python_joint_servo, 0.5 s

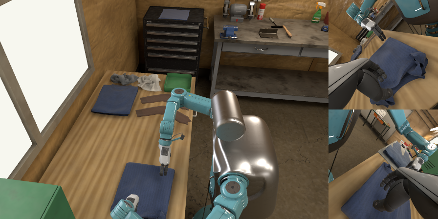R joints 98 32 -86 120 85 -56 -1, 399 9 907, 5 1 -100, 1 100 1, 41, tips 15 19 125, 21 75 126, 4 75 125. L joints 86 61 -71 96 112 -72 -61, 508 258 898, 7 0 -100, 0 100 0, 32, tips 15 -24 124, 21 -70 126, 4 -70 126. Torso joints 211. Base. Camera 296 808 1979, 10 -76 -64, -99 -14 1
right.servo_j([1.713, 0.551, -1.510, 2.102, 1.490, -0.970, -0.025])
right.gripper.move(0.041)
right.move_thumb(0.015, 0.019, 0.125)
right.move_index(0.021, 0.075, 0.126)
right.move_middle(0.004, 0.075, 0.125)
left.servo_j([1.507, 1.068, -1.239, 1.681, 1.962, -1.264, -1.064])
left.gripper.move(0.032)
left.move_thumb(0.015, -0.024, 0.124)
left.move_index(0.021, -0.070, 0.126)
left.move_middle(0.004, -0.070, 0.126)
torso.move(0.211)
base.move(0.000, 0.000, 0.000)

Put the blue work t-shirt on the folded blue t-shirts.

right.servo_j([1.750, 0.602, -1.555, 2.258, 1.219, -0.960, 0.093])
right.gripper.move(0.038)
right.move_thumb(0.015, 0.021, 0.125)
right.move_index(0.021, 0.074, 0.126)
right.move_middle(0.004, 0.074, 0.125)
left.servo_j([1.559, 0.913, -1.316, 1.915, 1.599, -0.975, -0.741])
left.gripper.move(0.037)
left.move_thumb(0.015, -0.020, 0.124)
left.move_index(0.021, -0.072, 0.126)
left.move_middle(0.004, -0.073, 0.126)
torso.move(0.209)
